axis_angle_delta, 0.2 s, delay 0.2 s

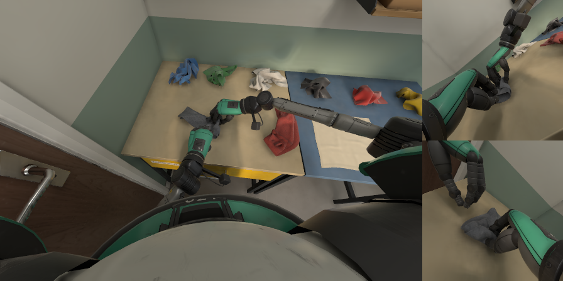R 464 -88 807, 11 33 -94, 30 89 35, 10, tips 15 32 125, 22 56 127, 4 58 126, -13 50 122, -28 51 109. L 370 -42 837, 54 -21 -82, -77 28 -57, 1, tips 15 -39 124, 21 -55 126, 4 -55 125, -13 -56 121, -28 -58 109. Base. Head -8 57. Camera 102 -9 1322, 46 -7 -88, -13 -99 1

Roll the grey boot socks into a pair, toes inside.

right position: -0.1 0.3 0.5; rotation: -0.93 0.31 -0.19 2.6; gripper: 0.0; thumb: 0.2 2.3 -0.8; index: -0.2 -1.4 -0.5; middle: 0.1 -0.7 -0.4; ring: 0.0 -0.1 -0.1; little: 0.0 0.0 0.0
left position: 0.0 0.0 0.0; thumb: 0.0 0.0 0.0; index: 0.0 0.0 -0.1; middle: 0.0 0.0 0.0; ring: 0.0 0.0 0.0; little: 0.0 0.0 0.0
base: 0.0 0.0 0.0
